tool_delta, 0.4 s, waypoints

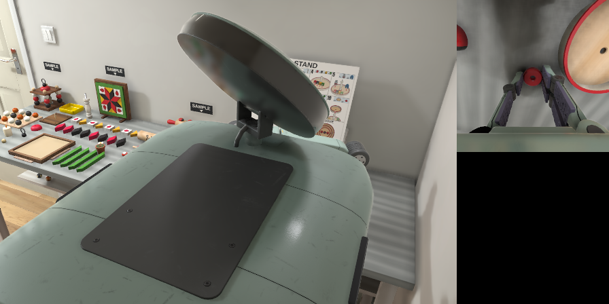R 397 794 969, 0 100 1, 16 -1 99, 34. Base. Camera 816, 1 49 87, 100 -1 0

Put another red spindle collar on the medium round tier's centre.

R533499364500500500496 B500500500
